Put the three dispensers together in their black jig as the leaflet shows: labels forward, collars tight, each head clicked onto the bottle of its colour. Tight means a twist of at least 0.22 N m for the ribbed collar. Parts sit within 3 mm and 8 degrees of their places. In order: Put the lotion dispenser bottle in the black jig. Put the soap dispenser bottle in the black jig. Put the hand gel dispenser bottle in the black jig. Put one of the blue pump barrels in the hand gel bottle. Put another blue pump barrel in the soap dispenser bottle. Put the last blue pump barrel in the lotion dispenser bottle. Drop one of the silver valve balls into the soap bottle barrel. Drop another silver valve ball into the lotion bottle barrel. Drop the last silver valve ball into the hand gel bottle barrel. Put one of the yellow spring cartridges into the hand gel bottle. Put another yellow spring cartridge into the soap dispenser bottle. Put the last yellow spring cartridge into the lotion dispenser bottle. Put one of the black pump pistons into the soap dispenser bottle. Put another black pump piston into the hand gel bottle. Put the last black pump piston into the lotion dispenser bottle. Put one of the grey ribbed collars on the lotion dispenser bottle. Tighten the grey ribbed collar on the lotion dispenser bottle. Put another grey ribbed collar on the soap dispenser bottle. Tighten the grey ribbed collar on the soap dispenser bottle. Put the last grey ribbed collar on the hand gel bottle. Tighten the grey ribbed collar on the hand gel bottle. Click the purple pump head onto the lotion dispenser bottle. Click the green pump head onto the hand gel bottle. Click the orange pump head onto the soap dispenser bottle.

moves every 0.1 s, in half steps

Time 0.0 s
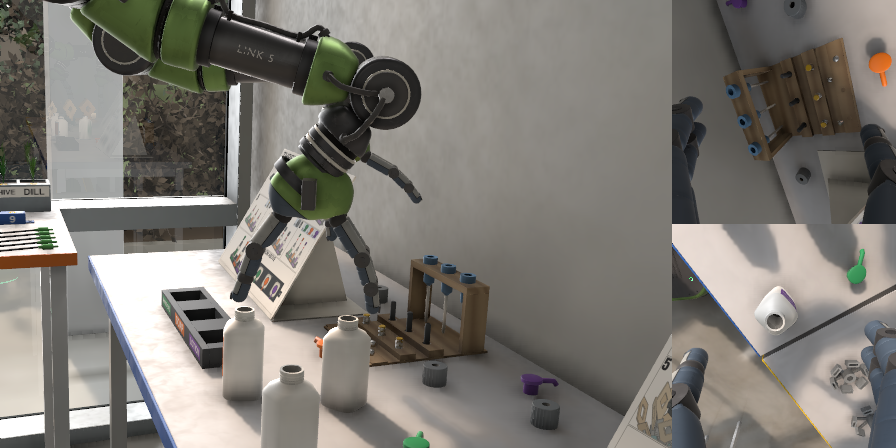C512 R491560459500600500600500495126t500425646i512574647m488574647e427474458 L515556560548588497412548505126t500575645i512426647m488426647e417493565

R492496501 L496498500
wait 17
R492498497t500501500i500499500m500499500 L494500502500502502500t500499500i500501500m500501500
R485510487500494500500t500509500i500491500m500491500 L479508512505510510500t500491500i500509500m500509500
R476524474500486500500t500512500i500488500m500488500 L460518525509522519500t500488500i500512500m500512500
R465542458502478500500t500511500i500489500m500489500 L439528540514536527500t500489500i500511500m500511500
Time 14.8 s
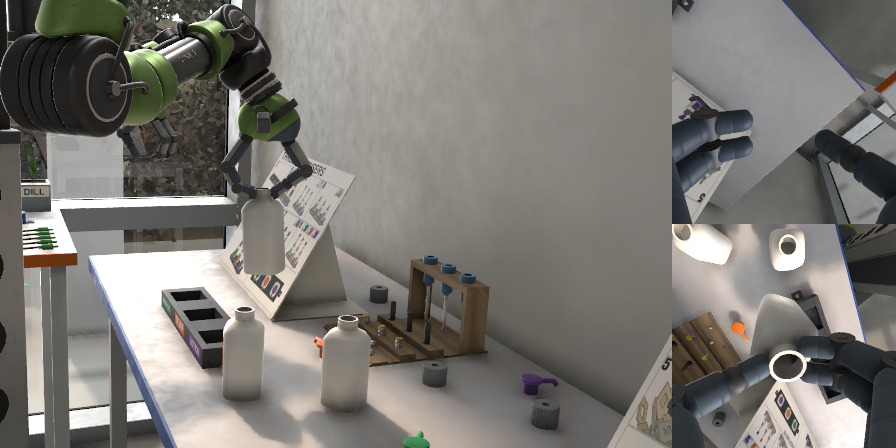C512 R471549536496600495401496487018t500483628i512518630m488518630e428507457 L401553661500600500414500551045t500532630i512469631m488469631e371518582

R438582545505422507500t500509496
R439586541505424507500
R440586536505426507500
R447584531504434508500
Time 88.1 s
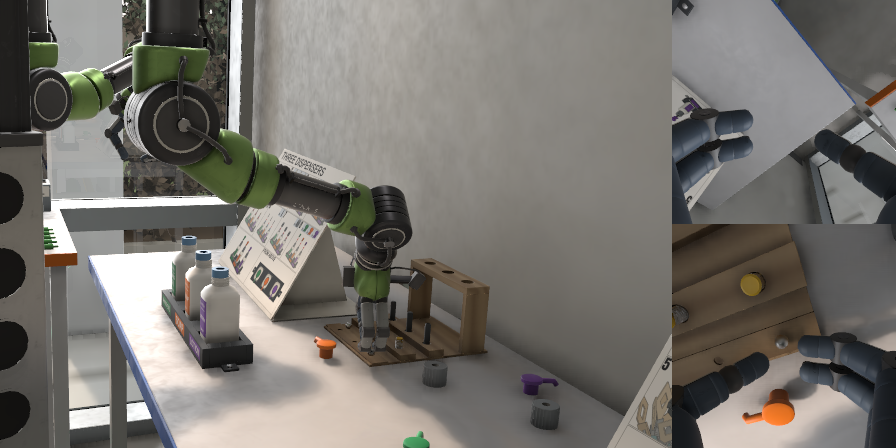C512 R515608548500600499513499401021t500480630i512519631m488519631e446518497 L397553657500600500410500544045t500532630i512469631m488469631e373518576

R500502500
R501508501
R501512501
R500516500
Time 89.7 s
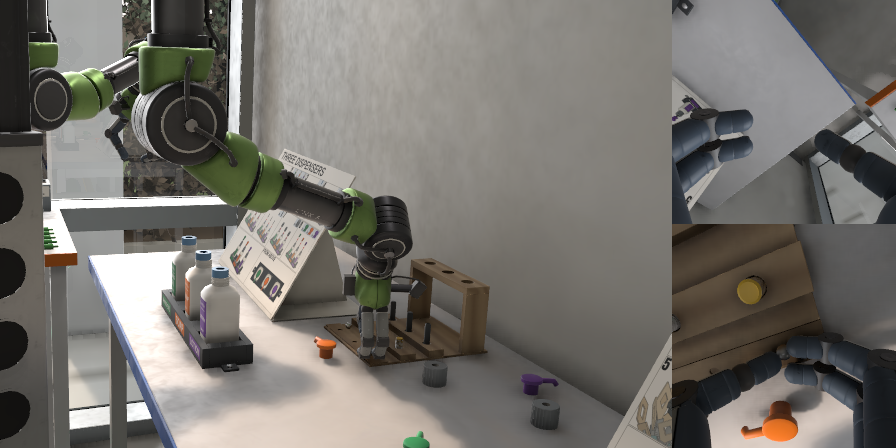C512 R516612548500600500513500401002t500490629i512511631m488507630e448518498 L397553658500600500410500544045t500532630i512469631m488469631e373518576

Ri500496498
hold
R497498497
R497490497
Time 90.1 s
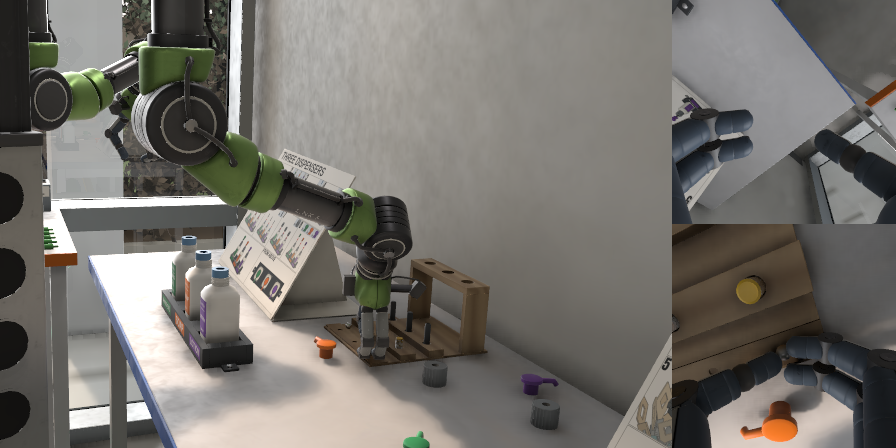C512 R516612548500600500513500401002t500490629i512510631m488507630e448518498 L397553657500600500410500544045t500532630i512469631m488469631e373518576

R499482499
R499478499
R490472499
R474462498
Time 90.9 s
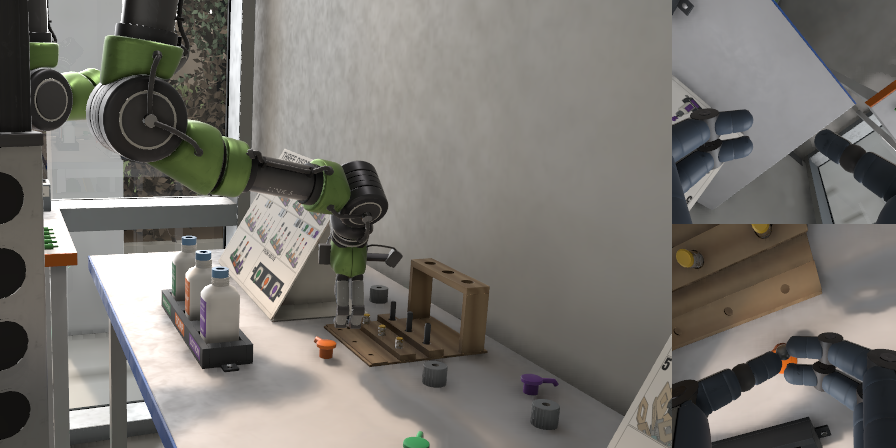C512 R504599549501600499512499401002t500490629i512511631m488507630e437517491 L397553657500600500410500544045t500532630i512469631m488469631e373518576

R397426499497500497500
R391424497
R387424495499498499500
R385426491
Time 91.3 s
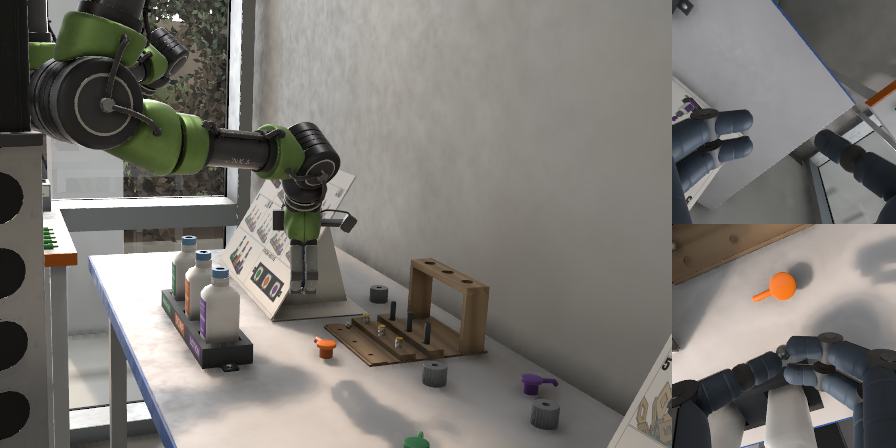C512 R485586548502600497513497401002t500490629i512511631m488507630e426512477 L397553657500600500410500544045t500532630i512469631m488469631e373518576

R386430490500496500500
R389436487501494501500
R398444487503494503500
R406454486504494504500
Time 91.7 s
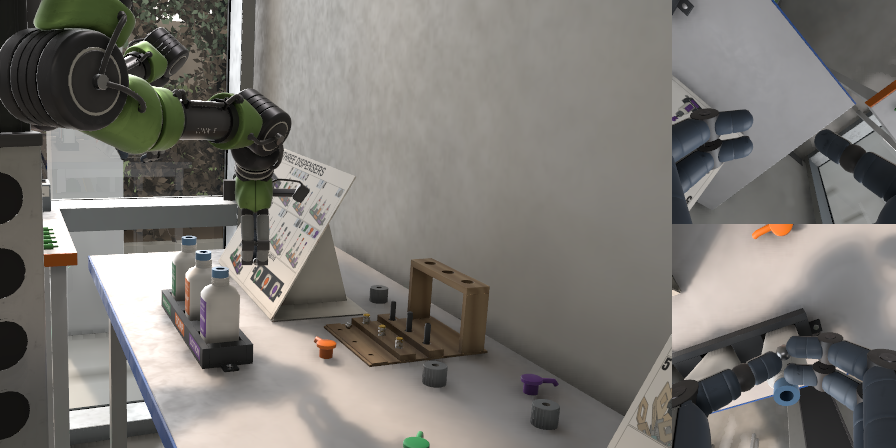C512 R467575547502600498516497401002t500490629i512511631m488507630e426505458 L397553657500600500410500544045t500532630i512469631m488469631e373518576

R419466487504492504500
R432476488503492503500
R450486492503494503500
R470494494
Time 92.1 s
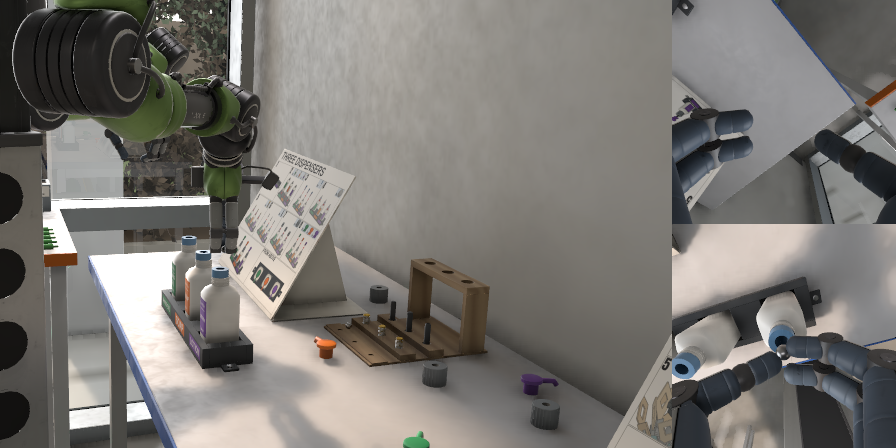C512 R456571545501600500520499402002t500490629i512511631m488507630e435501447 L397553657500600500410500544045t500532630i512469631m488469631e373518576

hold
hold
hold
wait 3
R500500500
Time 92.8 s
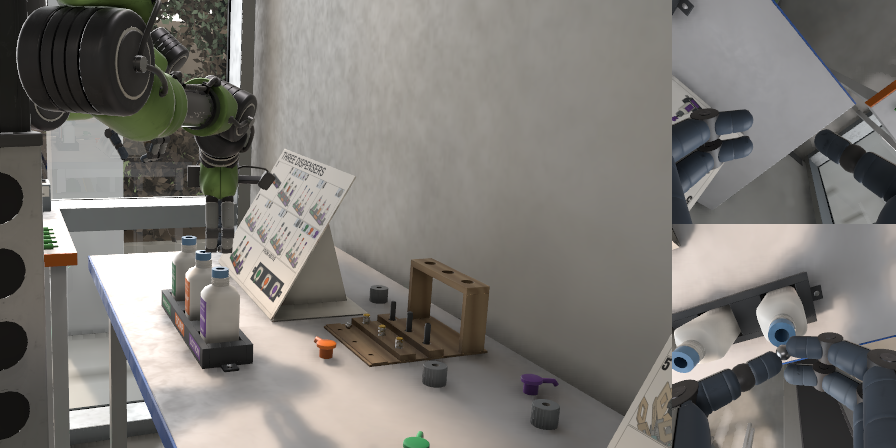C512 R455571545500600500520500402002t500490629i512511631m488507630e436500445 L397553657500600500410500544045t500532630i512469631m488469631e373518576

hold
R499500501
hold
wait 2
R500508500
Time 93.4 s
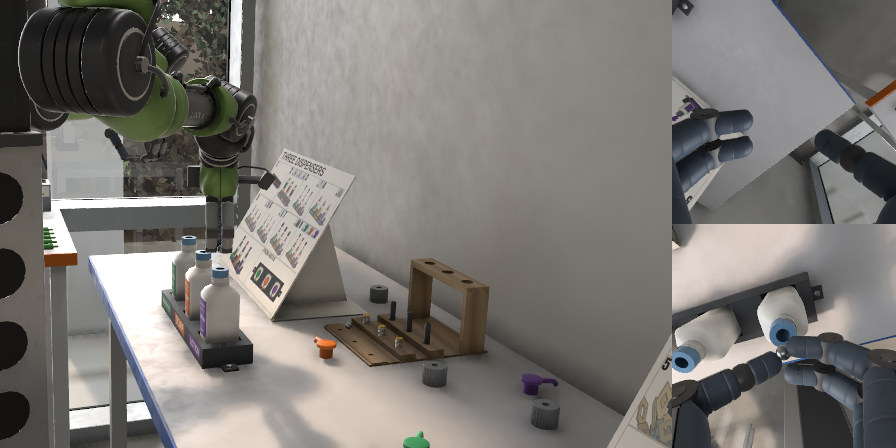C512 R455571545500600500520500402002t500490629i512511631m488507630e436500446 L397553657500600500410500544045t500532630i512469631m488469631e373518576

R500516500
R499522499
R499524499
R499520499
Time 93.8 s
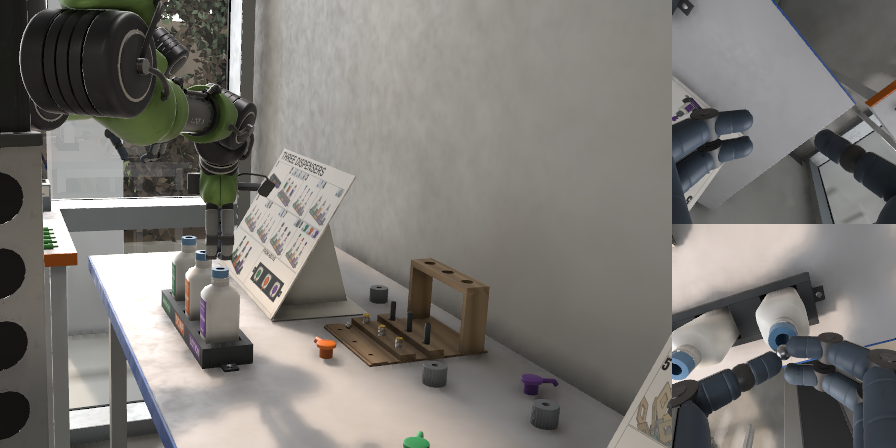C512 R455574545500600500520500402002t500490629i512511631m488507630e437501446 L397553657500600500410500544045t500532630i512469631m488469631e373518576

R500518500
R500512500
R500508500i500497499
R499506499t500501500i500499500
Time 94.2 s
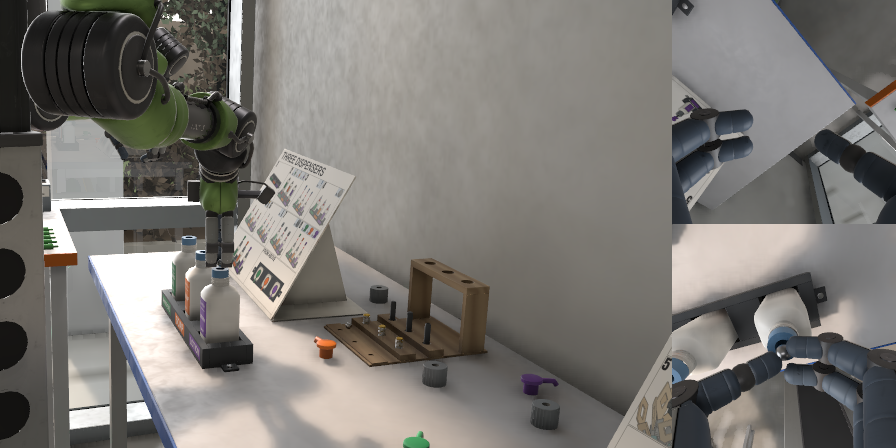C512 R455577545500600500520500402002t500490629i512511631m488507630e437501447 L397553657500600500410500544045t500532630i512469631m488469631e373518576

R499504499t500499500i500501500m500501500
Rt500497500i500502500m500503500
Rt500496500i500504499m500504500
Rt500494500i500506499m500509500
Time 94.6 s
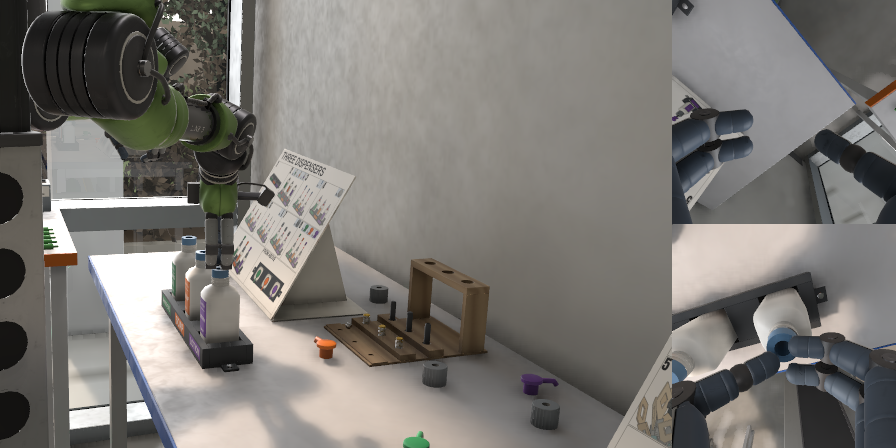C512 R455577545500600500520500402006t500487629i512512631m488509630e437501447 L397553657500600500410500544045t500532630i512469631m488469631e373518576

Rt500495500
Ri500503500
hold
hold
hold
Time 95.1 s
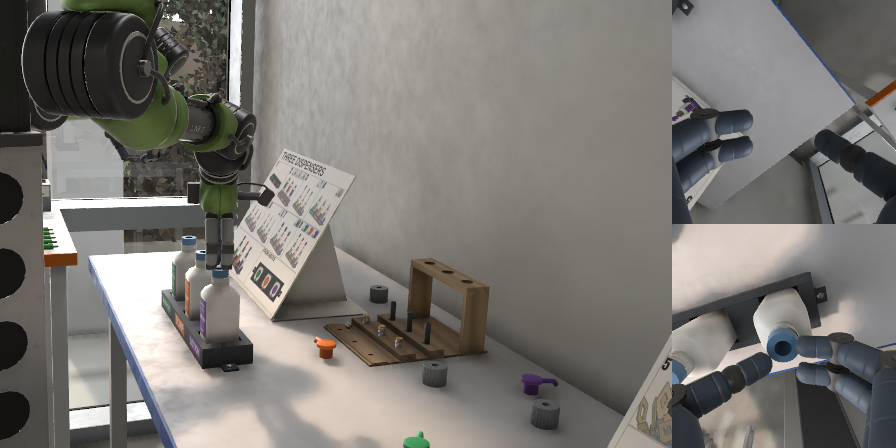C512 R455577545500600500520500402017t500483629i512517631m488516630e437501447 L397553657500600500410500544045t500532630i512469631m488469631e373518576

R500492500
R501484501t500498501i500502500m500502501
R517476508500502500500
R535476519499504499500i500501500
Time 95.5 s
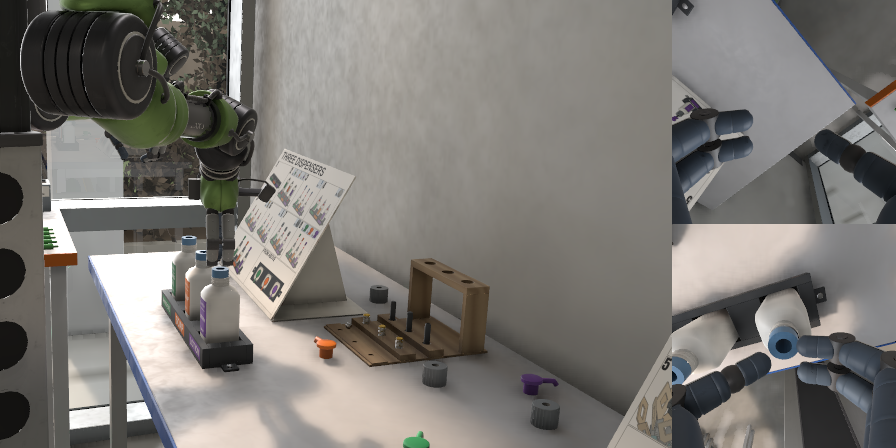C512 R456575545500600500520500402020t500481630i512518631m488518631e436501447 L397553657500600500410500544045t500532630i512469631m488469631e373518576

R555484532499506499500t500499500m500501500
R569498540499506499500
R582518549499506499500
R591536555499506499500
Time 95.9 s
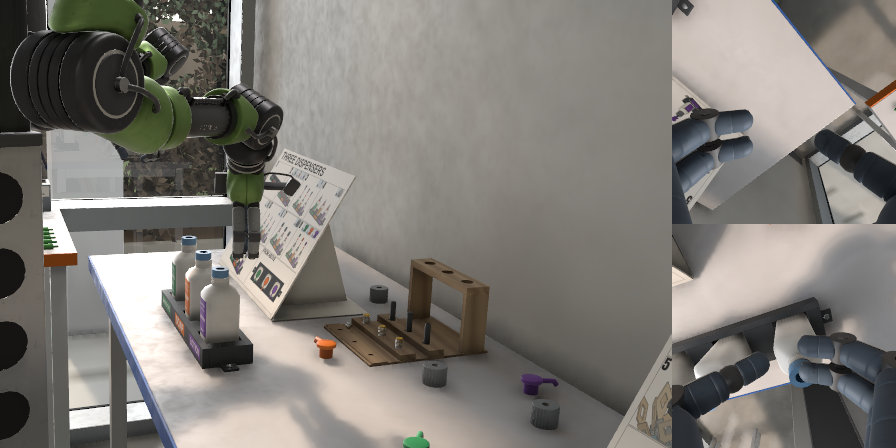C512 R465574551501600499517499401021t500480630i512518631m488518631e430507459 L397553657500600500410500544045t500532630i512469631m488469631e373518576

R597552557500506500500
R598564559
R598572559503504500500
R597578560503502500500
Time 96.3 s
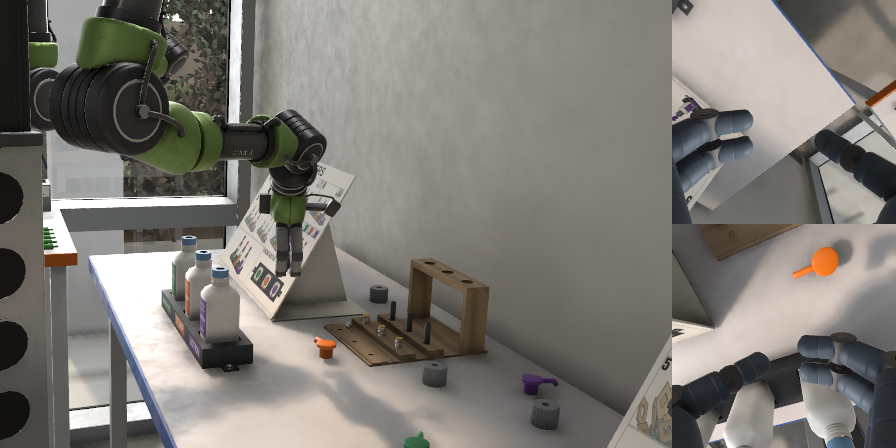C512 R483585562500600499513499401021t500480630i512518631m488518631e434514477 L397553657500600500410500544045t500532630i512469631m488469631e373518576

R591580561503502500500
R587580559
R580576558
R571570556
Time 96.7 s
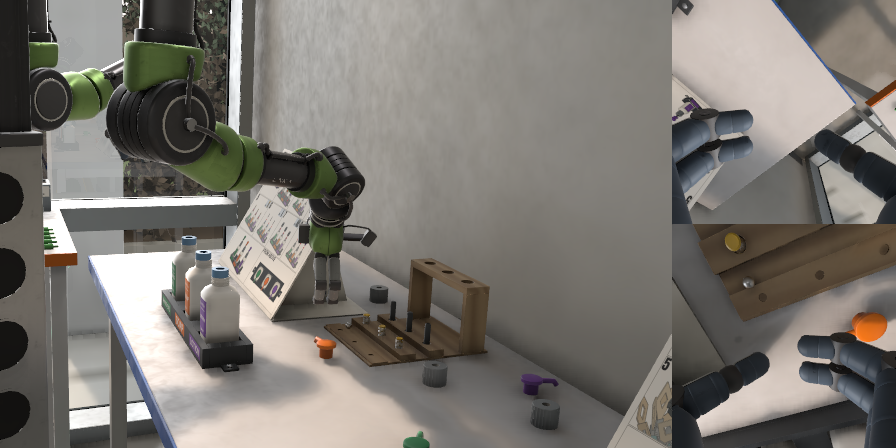C512 R498599572500600500513500401021t500480630i512518631m488518631e446518493 L397553658500600500410500544045t500532630i512469631m488469631e373518576

R558560549
R544548541
R526530525501498499500
hold
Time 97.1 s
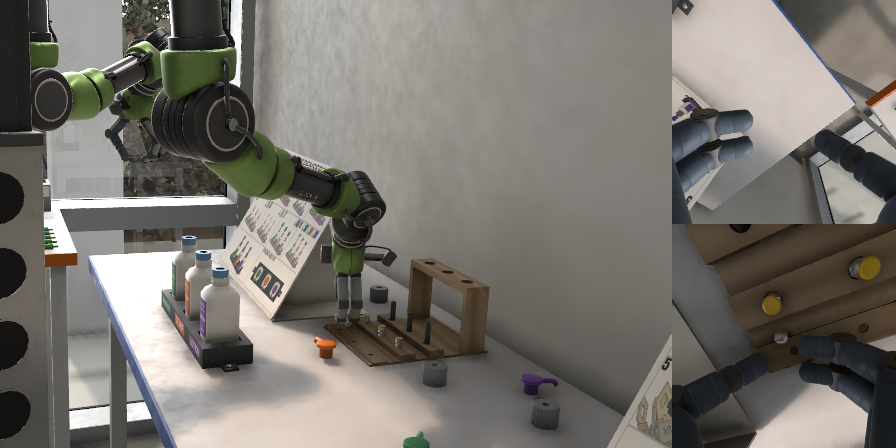C512 R506608580500600500513500401021t500480630i512518631m488518631e455518504 L397553658500600500410500544045t500532630i512469631m488469631e373518576

hold
R500498500500500500500
hold
hold
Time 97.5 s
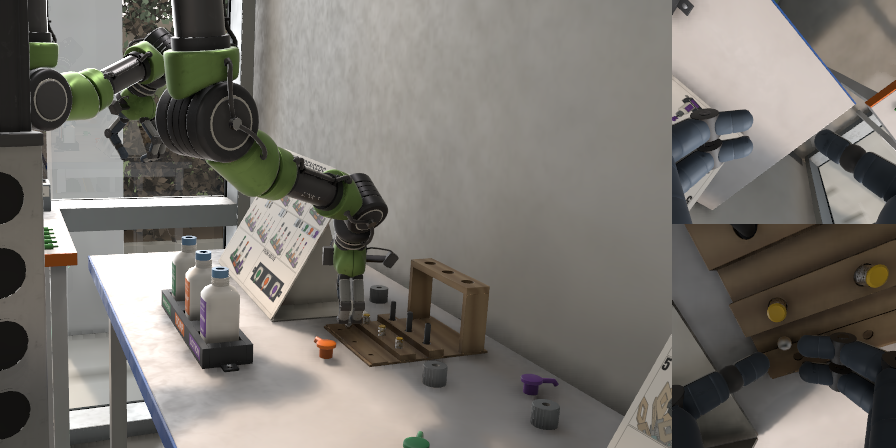C512 R507608581500600500513500401021t500480630i512518631m488518631e456518505 L397553657500600500410500544045t500532630i512469631m488469631e373518576

hold
R497504497
R496510496
R496514496
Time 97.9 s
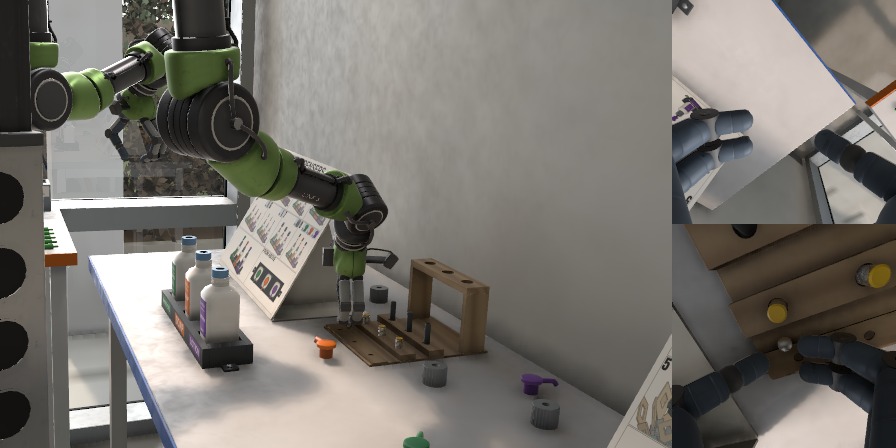C512 R507609580500600500513500401021t500480630i512518631m488518631e456518505 L397553658500600500410500544045t500532630i512469631m488469631e373518576

R499516499
R501514499
R500512497t500504500i500496500m500496500
R500508497t500505500i500495500m500495500
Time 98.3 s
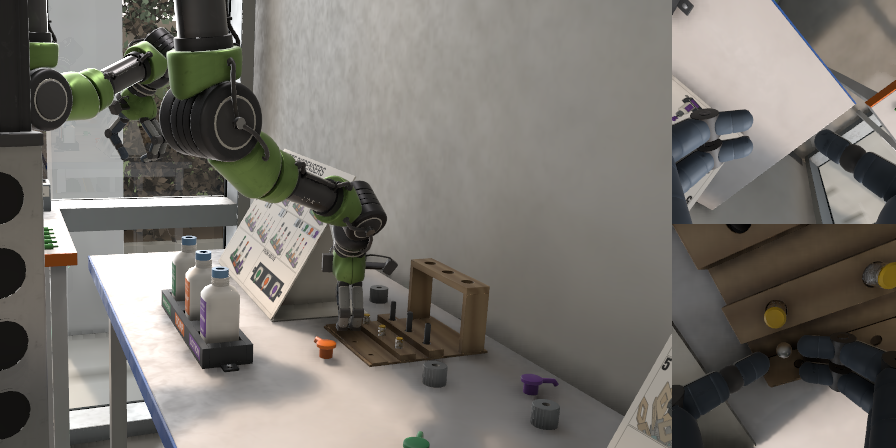C512 R507612580500600500513500401020t500481630i512518631m488518631e457517506 L397553657500600500410500544045t500532630i512469631m488469631e373518576

R497506497t500505500i500495500m500495500
R497506497t500505500i500495500m500495500
Rt500504501i500495500m500495500
Rt500504501i500495500m500495500
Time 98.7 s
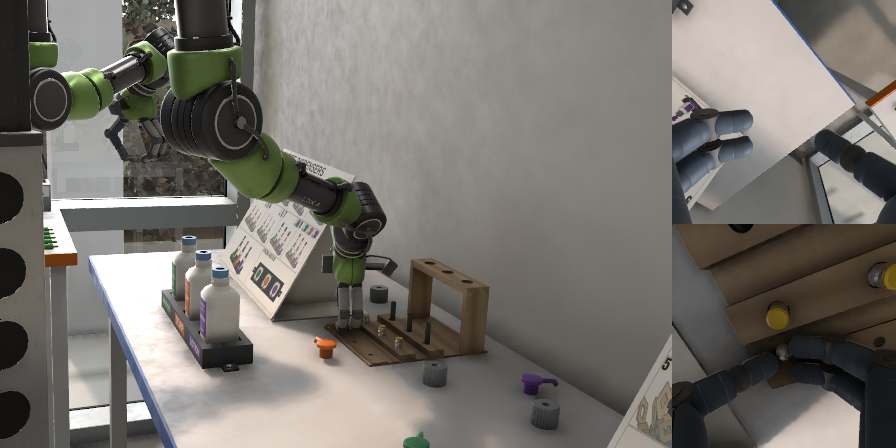C512 R507612581500600500513500401007t500488628i512512631m488512631e457517506 L397553658500600500410500544045t500532630i512469631m488469631e373518576

R498504496499500499500t500504501i500495500m500495500
Rt500499501i500500499m500495500
R498506493t500499500i500498499m500499499
Rt500502499i500497498m500499499
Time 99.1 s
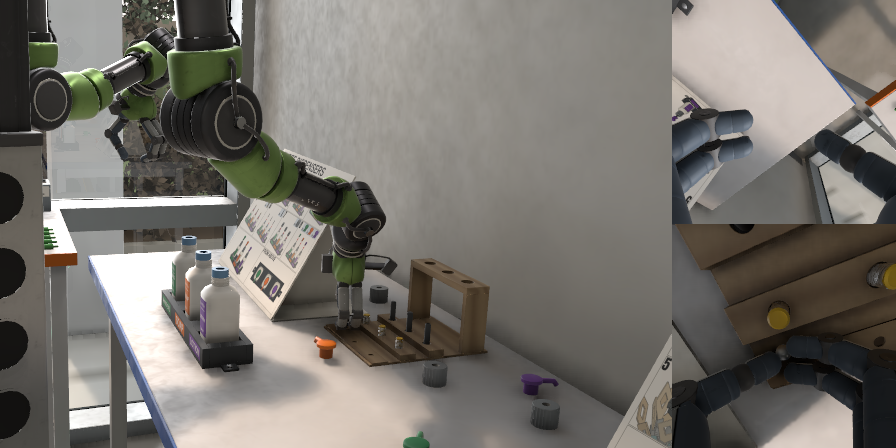C512 R507612581501600500513500401002t500489629i512511631m488507631e457517506 L397553658500600500410500544045t500532630i512469631m488469631e373518576

Rm500500499
Rt500502500
hold
R498500496
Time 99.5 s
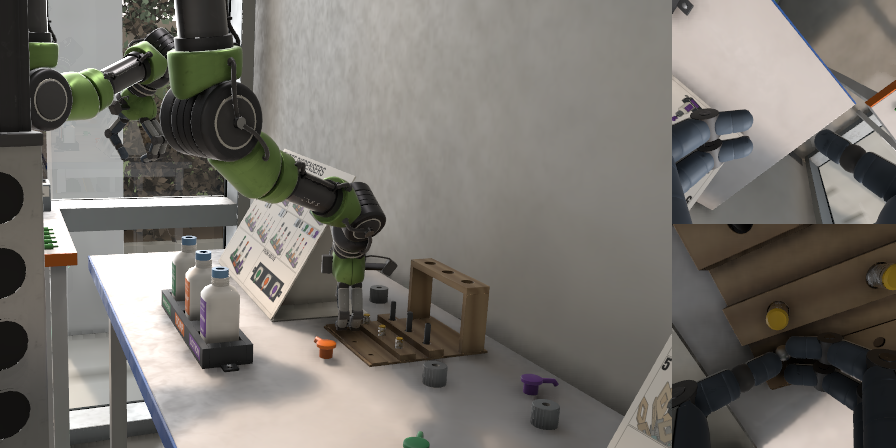C512 R507612581501600500513500401002t500490628i512510631m488507630e457517506 L397553658500600500410500544045t500532630i512469631m488469631e373518576

R498492496
R498484496
R498478496
R499480499
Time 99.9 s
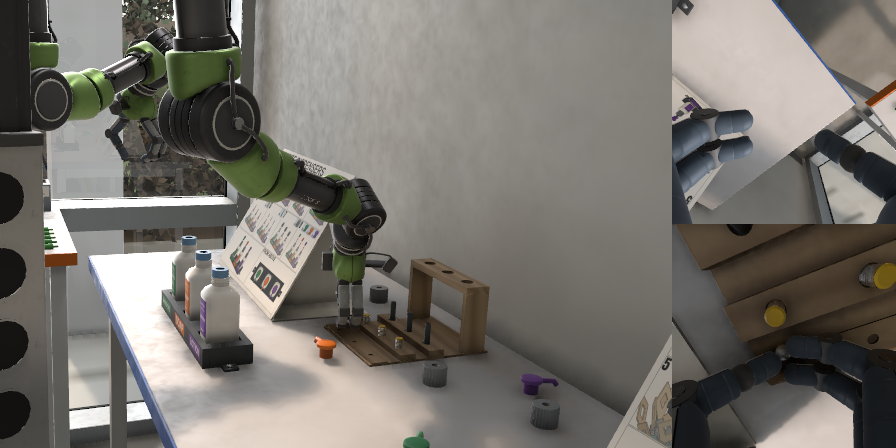C512 R507610580501600500513500401002t500489629i512510631m488507630e456518505 L397553657500600500410500544045t500532630i512469631m488469631e373518576

hold
hold
R499496499
hold
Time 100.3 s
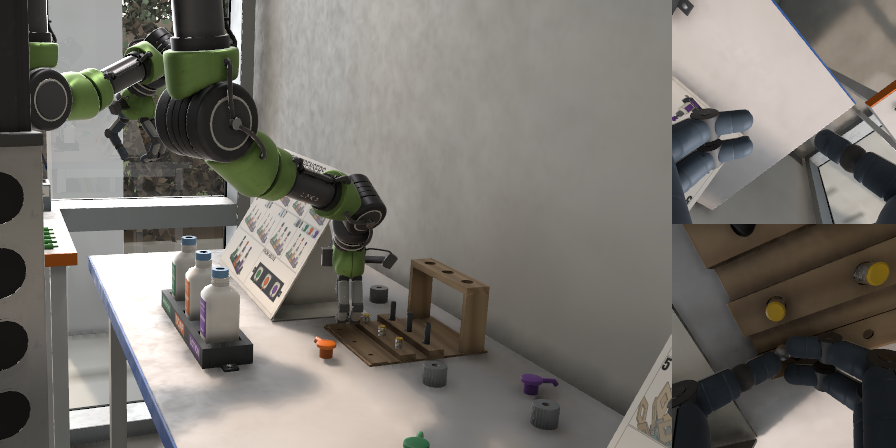C512 R507609580501600500513500401002t500489629i512510631m488507630e456518505 L397553657500600500410500544045t500532630i512469631m488469631e373518576

hold
R485488484501498501500
R468476470504496501500
R448460457504494501500
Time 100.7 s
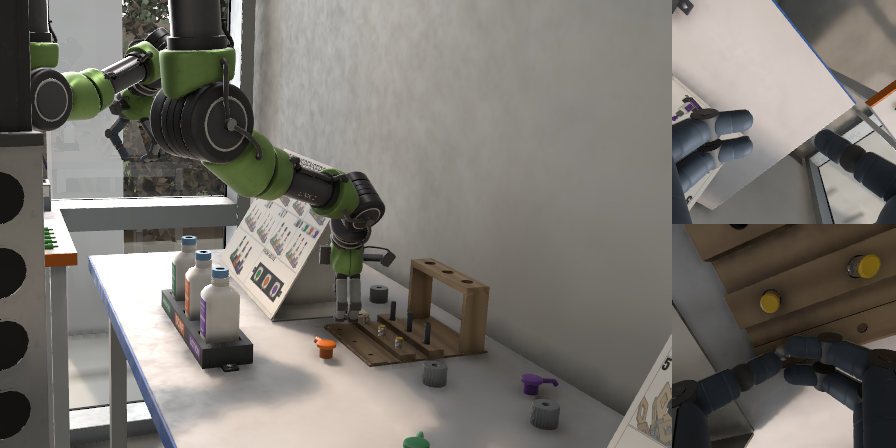C512 R506608579500600500514500401002t500489629i512510631m488507630e453518502 L397553658500600500410500544045t500532630i512469631m488469631e373518576

R432450456504492501500
R415442462503490500500
R404438474501486501500
R395436492499482501500
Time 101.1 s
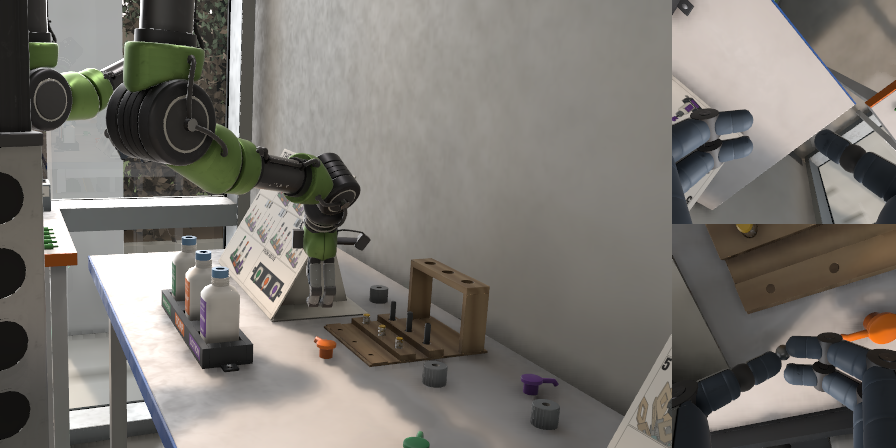C512 R492598572500600503520502402002t500489629i512510631m488507630e443517490 L397553657500600500410500544045t500532630i512469631m488469631e373518576

R389434511499480501500
R383436525499478501500
R382438538499478501500
R381442548499480501500
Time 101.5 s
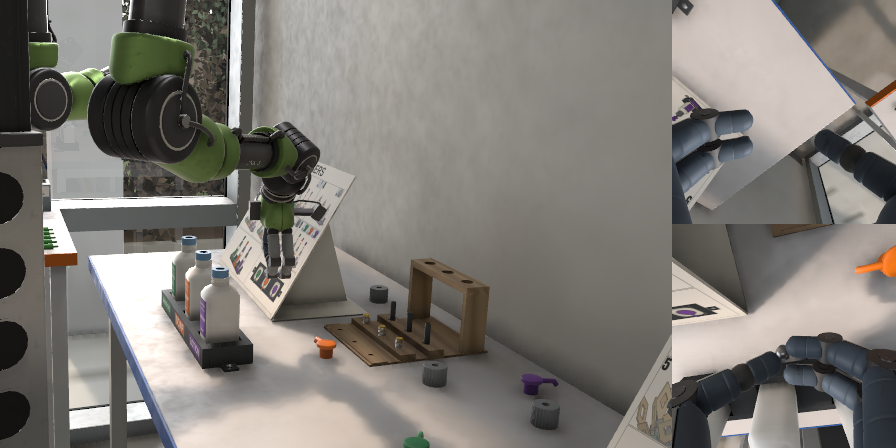C512 R475589575500600502530501405002t500489629i512510631m488507630e442516481 L397553658500600500410500544045t500532630i512469631m488469631e373518576

R382444554499480501500
R383446558499480501500
R383448561499482501500
R387454559499484501500
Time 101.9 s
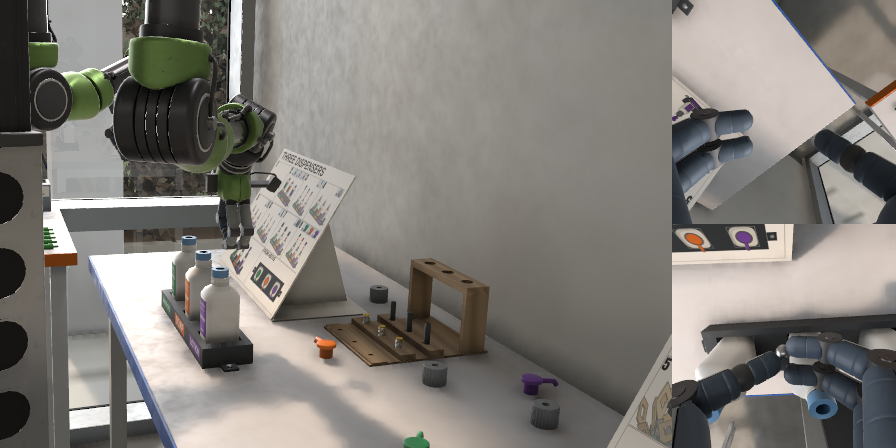C512 R456579584500600500541500409002t500489629i512510631m488507630e448517484 L397553657500600500410500544045t500532630i512469631m488469631e373518576

R393458556500486500500
R407464550500488500500
R424470541501490501500
R450480524
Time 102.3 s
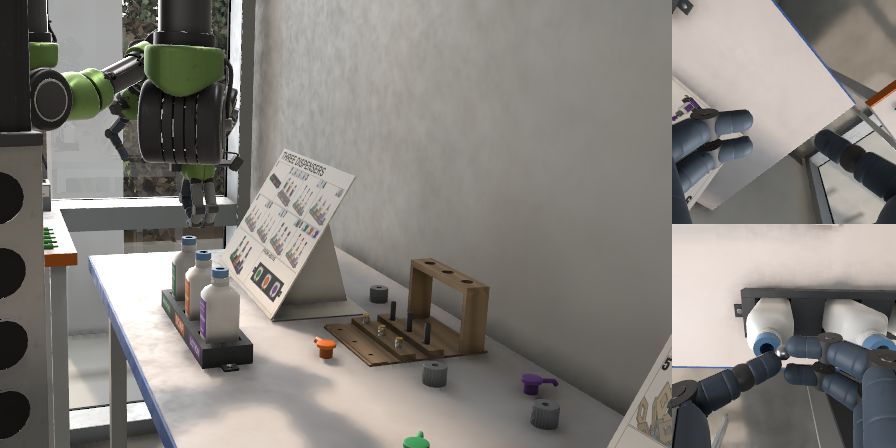C512 R438572593501600500549499413002t500489629i512510631m488507630e451518493 L397553658500600500410500544045t500532630i512469631m488469631e373518576

hold
hold
hold
hold
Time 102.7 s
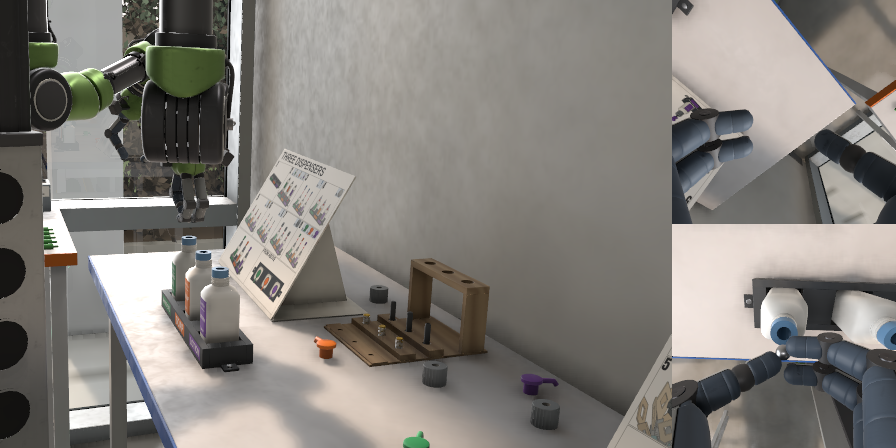C512 R434571596500600500550500413002t500489629i512510631m488507630e451518494 L397553658500600500410500544045t500532630i512469631m488469631e373518576

hold
R500510500
R501520499
R501526499
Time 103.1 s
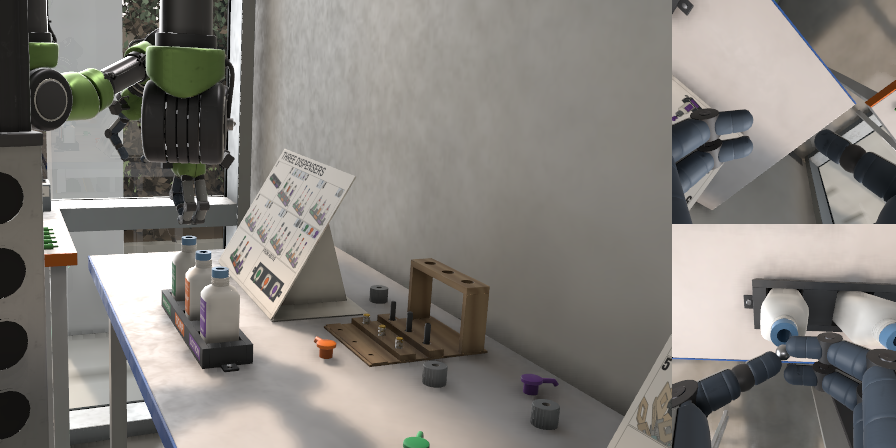C512 R434572596500600500550500413002t500489629i512510631m488507630e451518494 L397553658500600500410500544045t500532630i512469631m488469631e373518576

R500526497
R500522497
R500516497
R500512497
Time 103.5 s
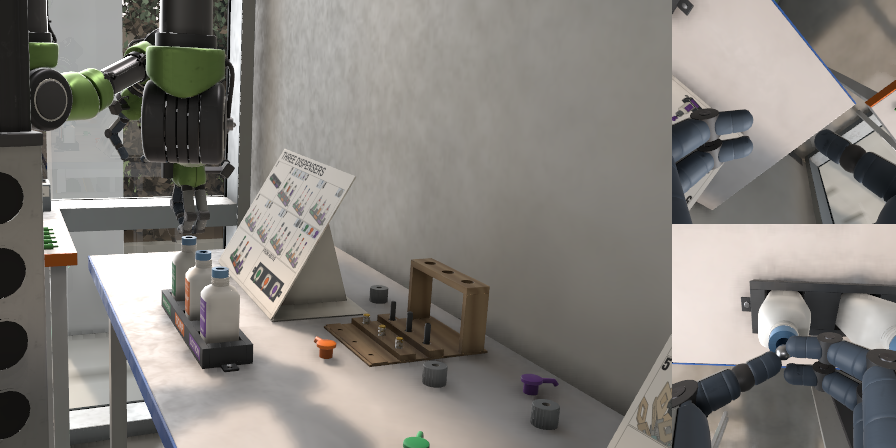C512 R434576596500600500550500413002t500489629i512510631m488507630e451518494 L397553658500600500410500544045t500532630i512469631m488469631e373518576

R499508499499500499500
R499506499t500501500i500499500
Rt500499500i500501500m500501500
Rt500498500i500502500m500503500
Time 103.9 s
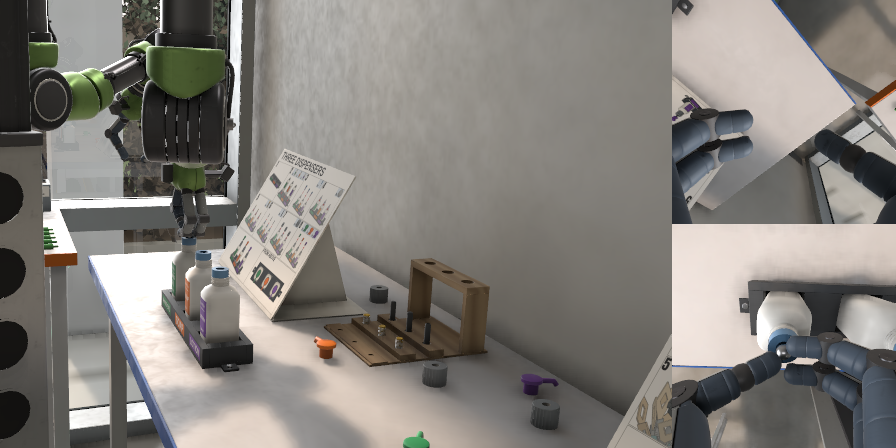C512 R434578596500600499550499413002t500489629i512511632m488507630e451518495 L397553658500600500410500544045t500532630i512469631m488469631e373518576

R500500497t500496500i500504500m500504500
Rt500494500i500506499m500509500
hold
hold
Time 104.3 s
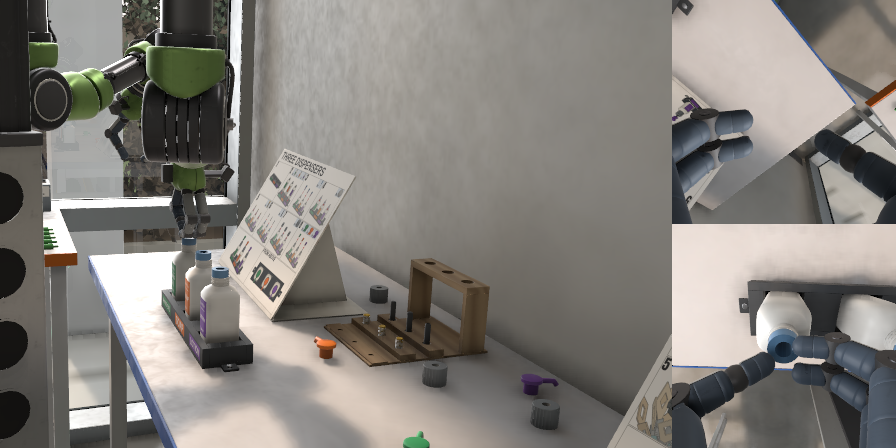C512 R434578596500600500550499413012t500485629i512515631m488513630e451518495 L397553658500600500410500544045t500532630i512469631m488469631e373518576

Rm500503501
Rt500499500
hold
hold
hold
R498498496
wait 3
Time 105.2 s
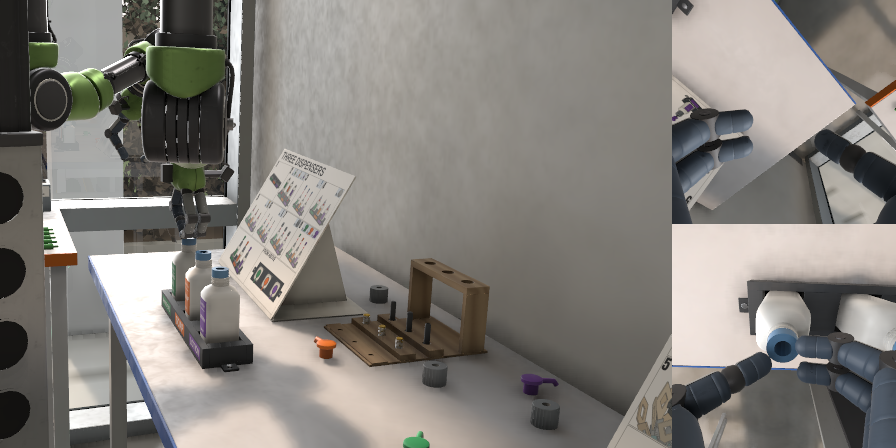C512 R434578595500600500550499413018t500482629i512517630m488517631e451518495 L397553658500600500410500544045t500532630i512469631m488469631e373518576

R499490499
R503484497t500497500i500503500m500503500
R521478489501498501500
R543478480501496501500i500502500
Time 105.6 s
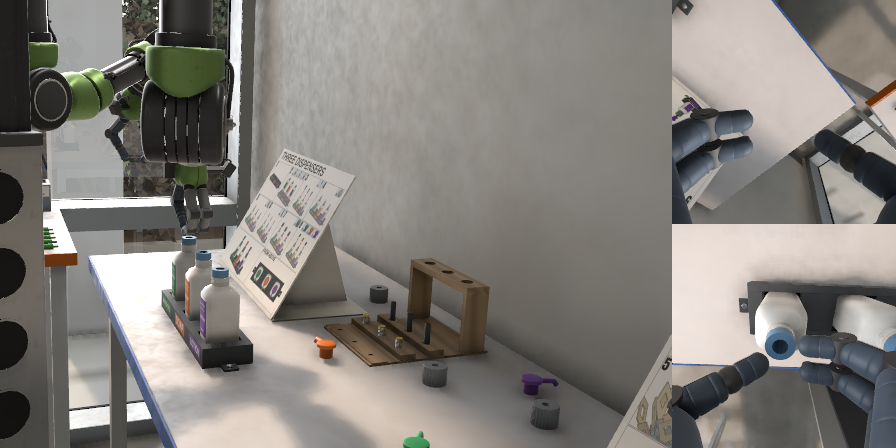C512 R436575595500600500551500414022t500480629i512519631m488519631e451518494 L397553658500600500410500544045t500532630i512469631m488469631e373518576

R567482469500494500500
R585490462500492500500
R600502457500490500500
R610514452501488499500
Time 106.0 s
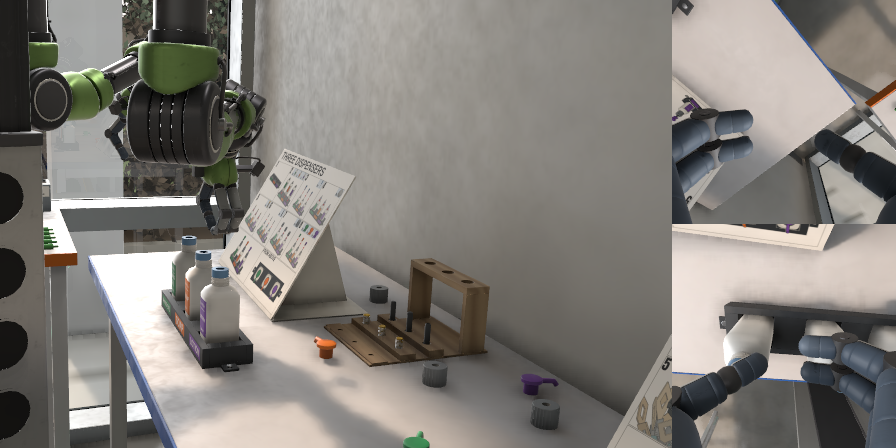C512 R451574589499600500555500416023t500479629i512519631m488520631e449517489 L397553657500600500410500544045t500532630i512469631m488469631e373518576

R617524451500488497500
R621532449500486497500
R623540450501486499500
R623546453501484499500
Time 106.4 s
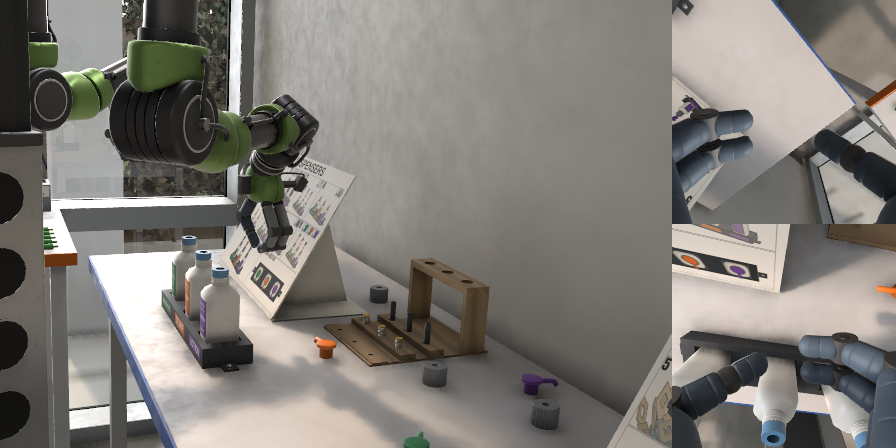C512 R469579582500600501560501420023t500479629i512519631m488520631e446517488 L397553658500600500410500544045t500532630i512469631m488469631e373518576

R622550458501486499500
R622554463501486499500
R619556472501488499500
R617558480501488499500
